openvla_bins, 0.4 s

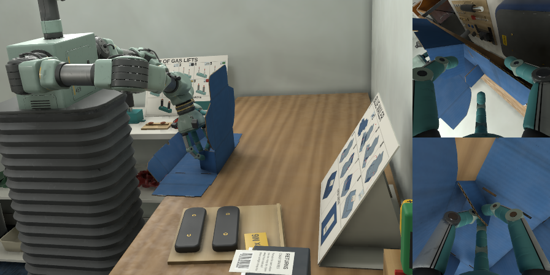R -7 58 1568, 36 92 14, -88 29 38, 0, tips 0 -4 145, 10 2 144, -5 3 146. L -26 -19 1877, 29 69 -66, 8 67 74, 86, tips 0 51 146, 44 -25 147, -44 -26 147. Base. Camera 583, -9 -95 -30

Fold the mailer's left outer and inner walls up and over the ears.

128 128 127 138 125 134 64 128 128 128 128 128 128 128 128 128 115 109 118 149 187 79 147 128 127 128 128 128 128 128 128 128 128 128 128
